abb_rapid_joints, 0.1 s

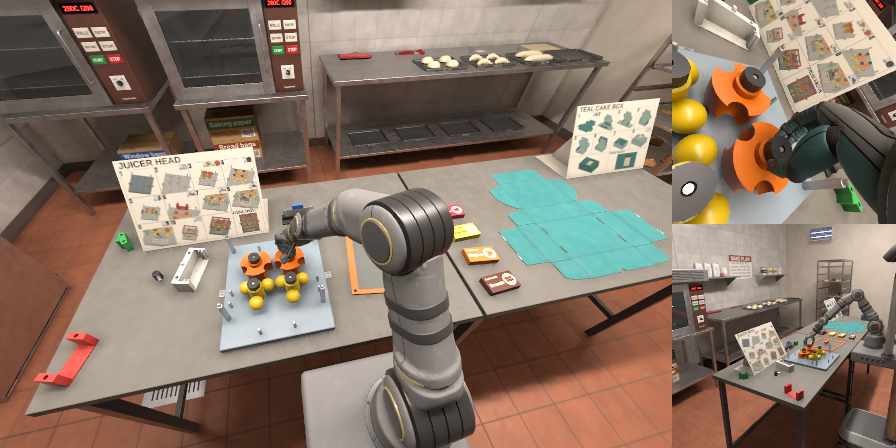R joints -5 26 16 111 19 9 -34, 500 190 92, -1 -1 -100, 83 55 -1, 23, tips 10 23 104, 19 58 105, 4 59 105. Torso joints 591. Base. Head -12 47. Camera 17 143 713, 67 -14 -73, -20 -98 0
MoveAbsJ [-4.8,26.2,15.8,111.2,18.7,8.9,-34.2], vmax, fine, tool0;
g_MoveTo 22.5;
Set_thumb [10.0,23.1,103.6];
Set_index [18.9,58.0,104.6];
Set_middle [3.9,58.5,104.8];
Set_torso [590.5];
Set_base [0.0,0.0,0.0];
Set_head [-11.5,46.9];

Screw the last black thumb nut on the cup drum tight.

MoveAbsJ [-44.8,26.3,-23.4,112.7,17.5,7.3,-3.6], vmax, fine, tool0;
g_MoveTo 7.3;
Set_thumb [17.2,52.0,91.7];
Set_index [17.3,41.6,99.4];
Set_middle [4.2,49.5,102.1];
Set_base [-0.1,0.0,0.0];
